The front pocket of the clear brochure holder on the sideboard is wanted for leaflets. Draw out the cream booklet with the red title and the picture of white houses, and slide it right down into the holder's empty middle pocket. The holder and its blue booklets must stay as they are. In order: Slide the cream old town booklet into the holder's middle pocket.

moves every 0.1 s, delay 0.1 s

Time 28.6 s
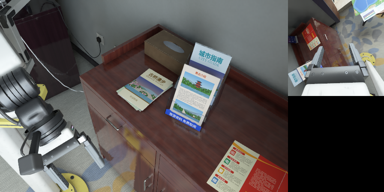C549 R470608298548577458414531459068

hold
R504501509499499501500
R510502523497498503497
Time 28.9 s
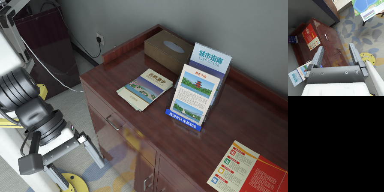C549 R471608301547577458414530458068

R515503535496496504500
R517503538496496505500
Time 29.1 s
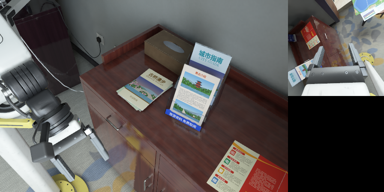C549 R473608306547577457415526455065

R517504540496496505496
R519505544496496506500
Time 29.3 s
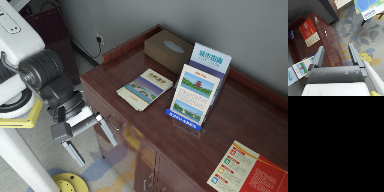C549 R477609314545578456415522452061

R521505548495495506494
R523505550495495506500
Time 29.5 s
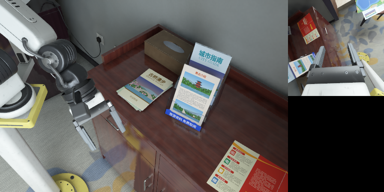C549 R481610324543578455416516448055

R523505551495495506495
R523506551495495507500
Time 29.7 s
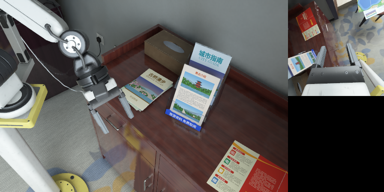C549 R488611338540579453418509444050

R523506551495494507494
R523506551496494507500
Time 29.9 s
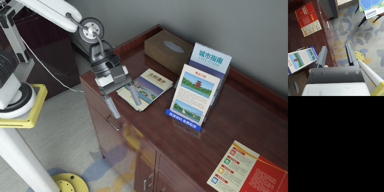C549 R491612345538579452419504441044

R523506551496494507495
R523506550496494507500
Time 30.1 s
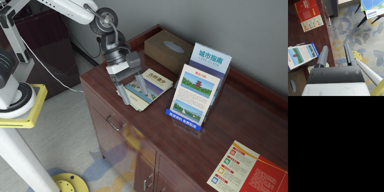C549 R496613356537579451422498438039

R523507550496494507495
R523507550496495507500
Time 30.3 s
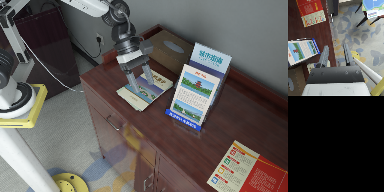C549 R501615366535580450425492435034

R523507551496495507500
R524507551496494507500
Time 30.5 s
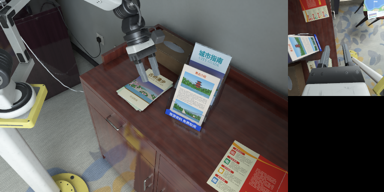C549 R506616377532580449427486433034

R524507550496494507497
R524508549496494507500
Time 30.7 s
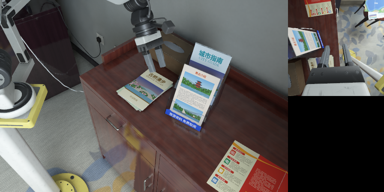C549 R511618387530580448431480430031

R524509549497494507500
R524510550497494508500
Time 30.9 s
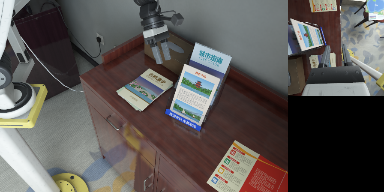C549 R516620398528580447436475428031

R525510549497495508500
R525512548496495507500
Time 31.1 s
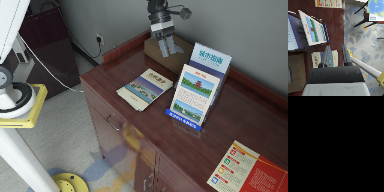C549 R523622410525580446441468426031

R526514546497495507500
R524516540498496505500
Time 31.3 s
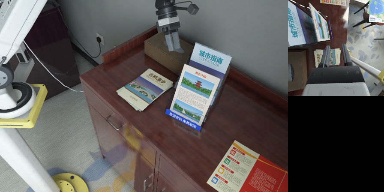C549 R527625418523580445444464425031

R521516530499497503500
R515513516
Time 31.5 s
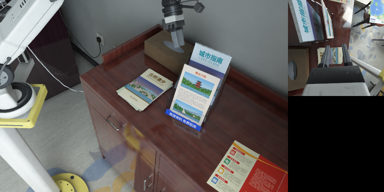C549 R532629425522580444447462424031

R509510505
R504505500
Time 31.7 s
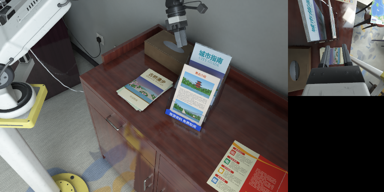C549 R534631426522580444447462424031

hold
hold
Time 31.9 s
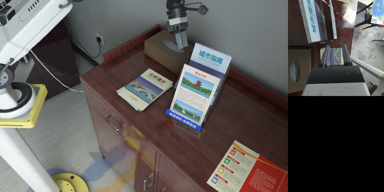C549 R534631426522580445447462424031

R500500500
hold
R502506497
R505517492
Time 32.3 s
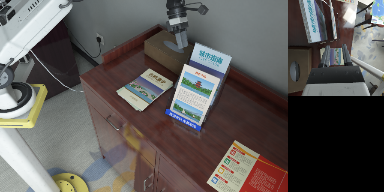C549 R534631425522580445447462424031

R508526487
R509531483
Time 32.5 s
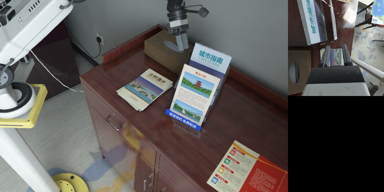C549 R535635423522580445447462424031

R508529483
R506524485
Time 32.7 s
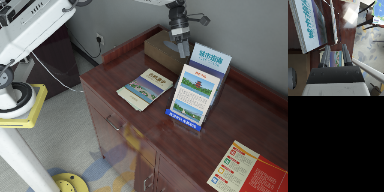C549 R537642420522580445447462424031

R505517489
R503511492
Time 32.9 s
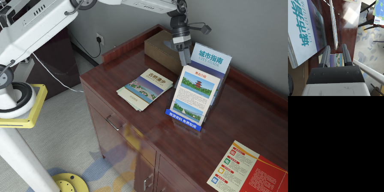C549 R538646417522580445447462424031

R502506495
R501502498
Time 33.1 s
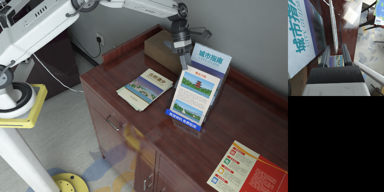C549 R539648415522580445447462424031

hold
hold
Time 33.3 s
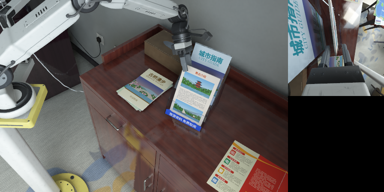C549 R539648415522580445447462424031

R500500500500500500469
hold
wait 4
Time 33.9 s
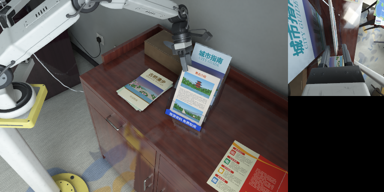C549 R539648415522580445447462424030

hold
hold
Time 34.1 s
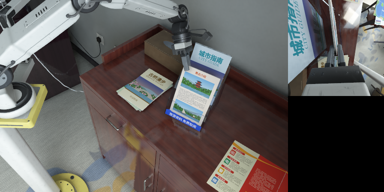C549 R539649415522580445447462424004

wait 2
R501495502
R502488503
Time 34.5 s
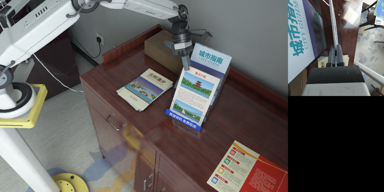C549 R539648415522580445447462424004

R503477505501500499500
R503467505502500498500
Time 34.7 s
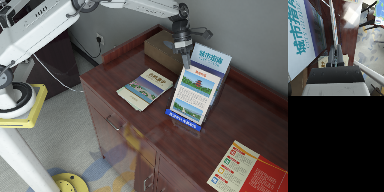C549 R539645416522580445447462424004

R503459504504500497500
R502455502505500496500
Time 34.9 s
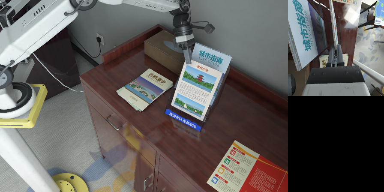C549 R540638417524581446447465423004

R501454500506500496500
R500454501506500496500
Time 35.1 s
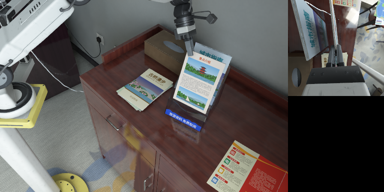C549 R540628417526582450446470422004

R503458504505500496500
R507464510503500497500
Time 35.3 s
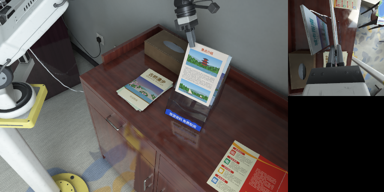C549 R541619418528584454445475420004

R509476513
R508488513
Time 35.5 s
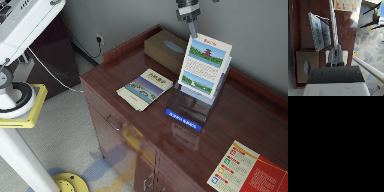C549 R543611421530584455444477420004

R506496509
hold
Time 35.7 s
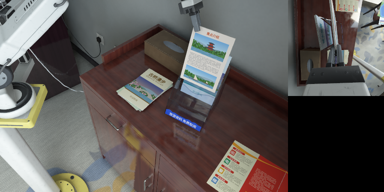C549 R544610422530584455445477420004

hold
hold
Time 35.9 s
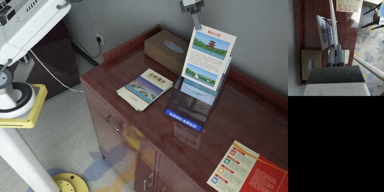C549 R544610423530584455445477420004

R502507502
R503516504
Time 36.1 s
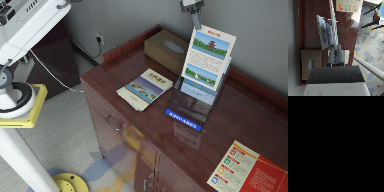C549 R545612423530584455445477420004

R502527503499500501500
R500534500497500502500
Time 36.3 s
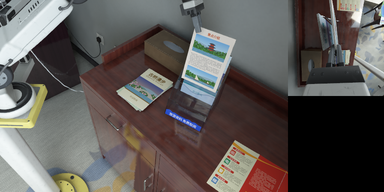C549 R545618424529584454445476420004

R499538499496500503500
R499539500496500503500
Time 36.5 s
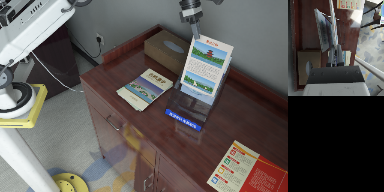C549 R545626424527583452445472421004

R500536500496500502500
R500532499496500502500
